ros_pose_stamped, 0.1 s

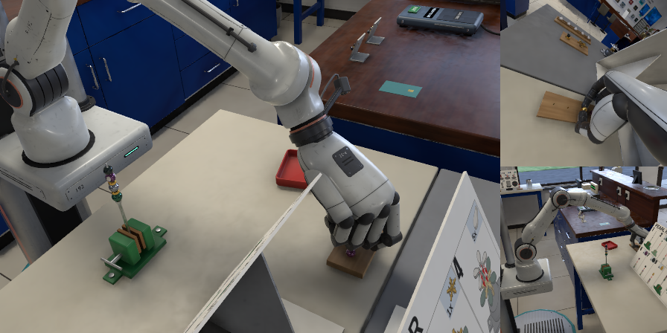R 808 44 18, 0 0 -100, 97 -25 0, 0, tips 25 51 154, 26 80 156, 9 64 89, -15 61 79, -31 59 72. Camera 992 -451 579, -49 62 -61, 82 57 -8
pose: {position: {x: 0.8079, y: 0.0442, z: 0.0176}, orientation: {x: -0.790, y: -0.613, z: 0.000, w: 0.001}}
gripper: {position: 0.0000}
thumb: {thumb_x: 0.0249, thumb_y: 0.0514, thumb_z: 0.1540}
index: {index_x: 0.0263, index_y: 0.0799, index_z: 0.1563}
middle: {middle_x: 0.0094, middle_y: 0.0639, middle_z: 0.0888}
ring: {ring_x: -0.0145, ring_y: 0.0613, ring_z: 0.0792}
little: {little_x: -0.0314, little_y: 0.0592, little_z: 0.0719}

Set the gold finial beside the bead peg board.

pose: {position: {x: 0.8088, y: 0.0447, z: 0.0156}, orientation: {x: -0.790, y: -0.613, z: -0.001, w: 0.001}}
thumb: {thumb_x: 0.0253, thumb_y: 0.0561, thumb_z: 0.1521}
index: {index_x: 0.0271, index_y: 0.0751, index_z: 0.1540}
middle: {middle_x: 0.0094, middle_y: 0.0639, middle_z: 0.0887}
ring: {ring_x: -0.0148, ring_y: 0.0617, ring_z: 0.0790}
little: {little_x: -0.0308, little_y: 0.0591, little_z: 0.0718}
